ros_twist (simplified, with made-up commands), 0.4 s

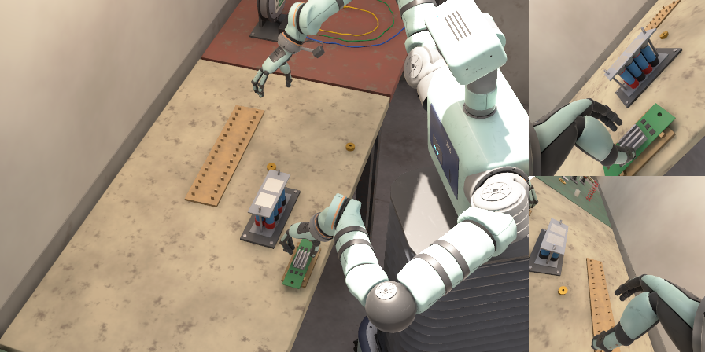R 418 -390 194, 0 0 -100, 96 27 0, 67, tips 12 -1 104, 18 79 105, 3 79 105. L 430 44 56, 0 0 -100, -87 50 0, 38, tips 13 -14 104, 18 -65 106, 4 -64 106. Base. Camera 625 1115 1422, -8 -70 -71, -99 15 -5

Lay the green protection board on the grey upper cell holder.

right_twist: {linear: {x: 0.000, y: 0.000, z: 0.000}, angular: {x: 0.00, y: 0.00, z: 0.00}}
right_gripper: {position: 0.067}
right_thumb: {thumb_x: 0.000, thumb_y: 0.000, thumb_z: 0.000}
right_index: {index_x: 0.000, index_y: 0.000, index_z: 0.000}
right_middle: {middle_x: 0.000, middle_y: 0.000, middle_z: 0.000}
left_twist: {linear: {x: 0.001, y: 0.005, z: -0.002}, angular: {x: 0.00, y: 0.00, z: 0.00}}
left_gripper: {position: 0.038}
left_thumb: {thumb_x: 0.000, thumb_y: 0.000, thumb_z: 0.000}
left_index: {index_x: 0.000, index_y: 0.000, index_z: 0.000}
left_middle: {middle_x: 0.000, middle_y: 0.000, middle_z: 0.000}
cmd_vel: {linear: {x: 0.000, y: 0.000}, angular: {z: 0.000}}
